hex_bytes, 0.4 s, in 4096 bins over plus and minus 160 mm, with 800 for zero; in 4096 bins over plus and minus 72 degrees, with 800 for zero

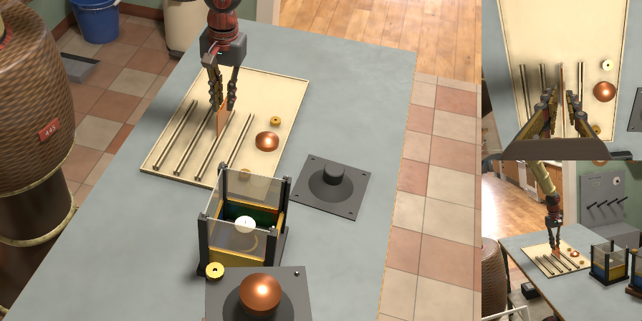R -22 790 945, 1 100 0, 95 -1 -30, 17. Base. Camera 881, 2 72 69, 100 -2 0

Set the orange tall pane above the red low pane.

800800800800800800FFF800800800
